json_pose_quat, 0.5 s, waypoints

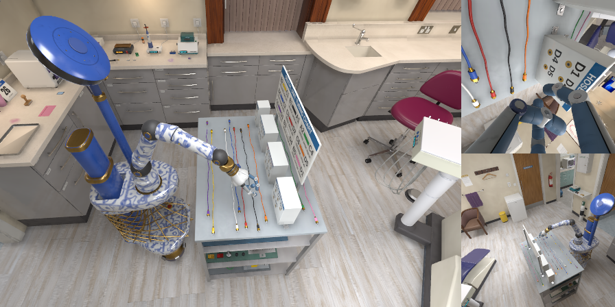R 657 -237 1033, 64 -30 -71, 64 -30 71, 26, tips 0 28 102, 15 9 147, -15 9 147. Base. Camera 485 -796 1968, 6 65 -75, 100 -8 2
{"arm": {"position": [0.657, -0.237, 1.033], "rotation": [0.323, 0.781, 0.494, 0.203], "gripper": 0.026, "thumb": [0.000, 0.028, 0.102], "index": [0.015, 0.009, 0.147], "middle": [-0.015, 0.009, 0.147]}, "base": [0.000, 0.000, 0.000]}

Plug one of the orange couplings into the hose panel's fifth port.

{"arm": {"position": [0.704, -0.308, 0.958], "rotation": [0.373, 0.892, 0.237, 0.095], "thumb": [0.000, 0.028, 0.101]}}
